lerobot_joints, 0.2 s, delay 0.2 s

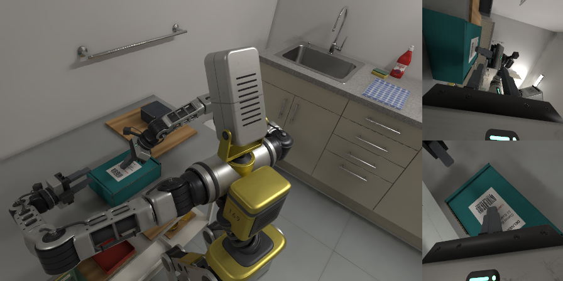R joints 98 -2 -103 90 -98 39 27, 405 215 857, 19 61 -77, 95 -30 0, 0. L joints 57 89 -82 85 5 83 -25, 374 360 909, 21 -98 0, 1 0 100, 40. Torso joints 286. Base. Camera -365 530 1676, 55 -55 -63, -62 -77 13
{"right_j1.pos": 98.5, "right_j2.pos": -1.7, "right_j3.pos": -102.9, "right_j4.pos": 90.0, "right_j5.pos": -98.4, "right_j6.pos": 39.5, "right_j7.pos": 26.8, "right_grip.pos": 0, "left_j1.pos": 57.2, "left_j2.pos": 89.4, "left_j3.pos": -82.0, "left_j4.pos": 84.7, "left_j5.pos": 5.2, "left_j6.pos": 83.4, "left_j7.pos": -24.6, "left_grip.pos": 36, "t1.pos": 285.8, "forward.pos": 0.0, "left.pos": 0.0, "turn_left.pos": 0.0}

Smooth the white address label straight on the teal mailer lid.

{"right_j1.pos": 97.9, "right_j2.pos": -2.4, "right_j3.pos": -103.2, "right_j4.pos": 89.3, "right_j5.pos": -99.2, "right_j6.pos": 39.2, "right_j7.pos": 27.2, "right_grip.pos": 0, "left_j1.pos": 59.2, "left_j2.pos": 91.9, "left_j3.pos": -78.8, "left_j4.pos": 79.2, "left_j5.pos": 4.6, "left_j6.pos": 91.1, "left_j7.pos": -18.7, "left_grip.pos": 36, "t1.pos": 285.8, "forward.pos": 0.0, "left.pos": -0.1, "turn_left.pos": 0.0}
